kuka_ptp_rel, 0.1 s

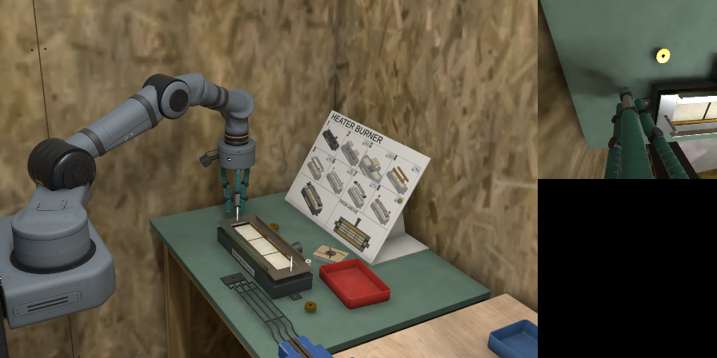R joints -68 50 63 52 -21 76 -44, 594 302 48, 1 1 -100, 65 -76 0, 29. Torso joints 796. Base. Camera -110 -1090 826, 46 79 -40, 87 -49 3

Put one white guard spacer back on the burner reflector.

PTP_REL {A1 -0.03, A2 0.06, A3 0.75, A4 -0.07, A5 0.30, A6 -0.85, A7 0.25}
